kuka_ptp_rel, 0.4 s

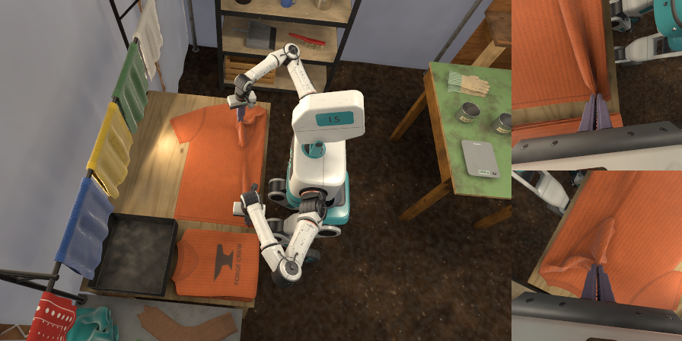R joints 125 59 -108 114 -70 92 -63, 401 -265 886, 3 2 -100, 90 43 4, 3. L joints 137 65 -123 135 -69 86 -26, 304 257 845, -1 0 -100, -100 -1 1, 3. Torso joints 198. Base. Camera 306 747 2304, -1 -46 -89, -99 -9 6

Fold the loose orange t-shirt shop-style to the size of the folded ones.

R: PTP_REL {A1 -0.79, A2 11.28, A3 1.16, A4 9.65, A5 -8.14, A6 -9.67, A7 -2.73}
R: GRIP(5.7)
L: PTP_REL {A1 1.06, A2 0.16, A3 -1.44, A4 1.29, A5 -1.41, A6 -1.30, A7 0.83}
L: GRIP(2.2)
SET_torso({t1 0.9})
